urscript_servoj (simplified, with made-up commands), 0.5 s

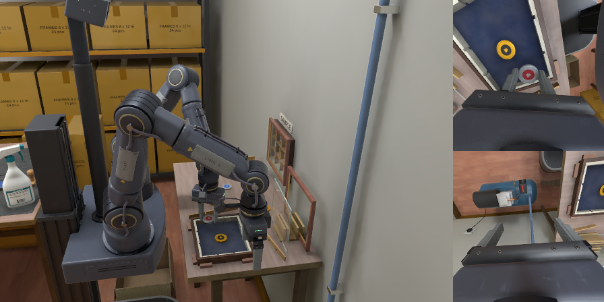R joints -3 13 -25 101 -15 61 -14, 399 -380 202, 0 0 -100, 0 100 0, 110. L joints -30 46 11 114 -38 40 136, 334 -23 67, 0 0 -100, -90 44 0, 42. Torso joints 516. Base. Camera 179 -1153 876, 17 89 -43, 98 -18 1
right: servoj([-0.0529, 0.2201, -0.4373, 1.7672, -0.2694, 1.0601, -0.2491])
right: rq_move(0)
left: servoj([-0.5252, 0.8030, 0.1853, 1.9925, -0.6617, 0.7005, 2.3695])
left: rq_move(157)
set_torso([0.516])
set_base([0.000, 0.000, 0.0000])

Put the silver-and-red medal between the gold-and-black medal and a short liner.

right: servoj([-0.0540, 0.2186, -0.4369, 1.7665, -0.2695, 1.0630, -0.2484])
left: servoj([-0.6535, 1.0557, 0.2309, 1.5853, -0.5949, 0.8687, 2.4003])
left: rq_move(179)
set_base([0.000, 0.000, -0.0002])
